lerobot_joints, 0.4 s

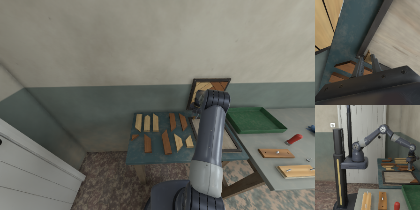R joints 19 61 54 0 66 26, 624 -193 64, -1 0 -100, -71 -70 1, 23. Torso joints 500. Base. Camera 26 149 733, 75 -3 -66, -4 -100 0
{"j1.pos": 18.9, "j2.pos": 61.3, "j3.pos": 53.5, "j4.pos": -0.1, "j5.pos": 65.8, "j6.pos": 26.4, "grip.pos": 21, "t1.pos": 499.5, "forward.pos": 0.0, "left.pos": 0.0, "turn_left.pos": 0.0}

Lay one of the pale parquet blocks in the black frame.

{"j1.pos": 18.8, "j2.pos": 61.7, "j3.pos": 53.5, "j4.pos": -0.3, "j5.pos": 65.1, "j6.pos": 26.6, "grip.pos": 10, "t1.pos": 499.6, "forward.pos": 0.0, "left.pos": 0.1, "turn_left.pos": 0.0}
